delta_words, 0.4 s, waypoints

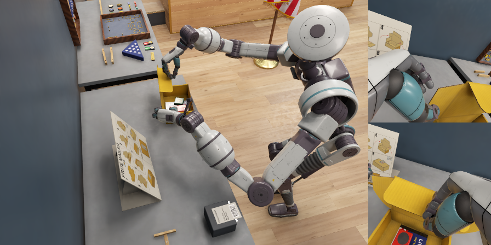R -91 1051 1373, 5 96 -26, -99 1 -12, 0, tips 21 49 153, 29 64 154, 6 60 152. L -121 1092 1130, -11 53 84, 99 1 12, 37, tips 22 -29 153, 30 -87 154, 5 -87 155. Base. Camera 1303, -1 72 69, 100 2 0

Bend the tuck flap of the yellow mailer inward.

R right 4 up 23 away 1 tipaway 0t500503499i500498499m500504502 L right 0 open 1t500500500i500500499m500500500 B500500500
